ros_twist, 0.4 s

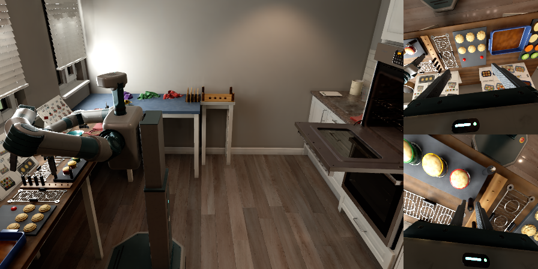R 540 -81 75, 0 0 -100, -29 96 0, 30. L 479 272 356, 33 -1 -94, 1 100 -1, 126. Base. Camera -367 1487 1057, -1 -91 -42, -100 1 1

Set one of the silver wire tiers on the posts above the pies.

right_twist: {linear: {x: 0.009, y: -0.013, z: 0.138}, angular: {x: -0.10, y: 0.07, z: 0.51}}
right_gripper: {position: 0.030}
left_twist: {linear: {x: 0.000, y: 0.000, z: 0.000}, angular: {x: 0.00, y: 0.00, z: 0.00}}
left_gripper: {position: 0.126}
cmd_vel: {linear: {x: 0.000, y: 0.000}, angular: {z: 0.000}}
